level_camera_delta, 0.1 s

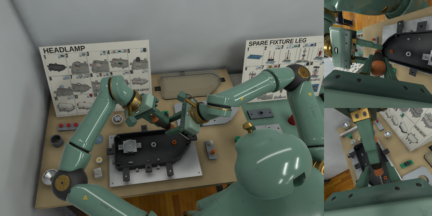R 58 734 436, -64 76 9, 14 -1 99, 44. L 27 711 439, 71 69 -11, -69 72 9, 29. Base. Camera 902, 3 82 57, 100 -4 0

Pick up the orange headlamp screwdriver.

R520484500500501499500 L500500500500500500471
